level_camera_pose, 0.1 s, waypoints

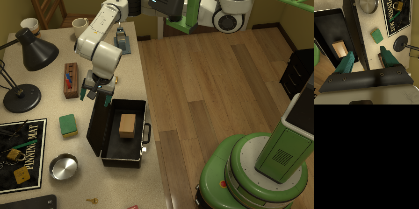R -223 821 654, -34 94 3, -94 -34 6, 77. Camera 1876, 0 79 61, 100 0 0
R444705414466594503406466506077

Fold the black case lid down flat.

R444707413466594503406466506038
